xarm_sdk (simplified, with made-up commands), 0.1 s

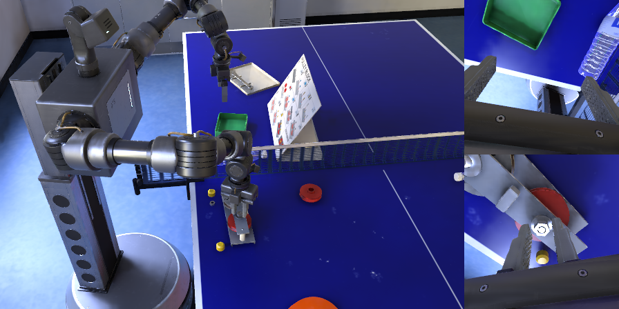R 525 -127 82, 0 0 -100, 96 -29 0, 27. L 401 378 236, -1 0 -100, 27 -96 0, 110. Camera 641 -1153 1160, -10 77 -63, 99 12 -1
right.set_servo_cartesian([525.2, -127.2, 81.8, -180.0, 0.0, 72.9])
right.set_gripper_position(210)
left.set_servo_cartesian([401.4, 377.9, 236.2, 180.0, 0.3, 15.8])
left.set_gripper_position(850)

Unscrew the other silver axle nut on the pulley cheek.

right.set_servo_cartesian([525.2, -127.2, 81.5, -180.0, 0.1, 43.1])
left.set_servo_cartesian([401.4, 377.9, 236.1, 180.0, 0.3, 15.8])
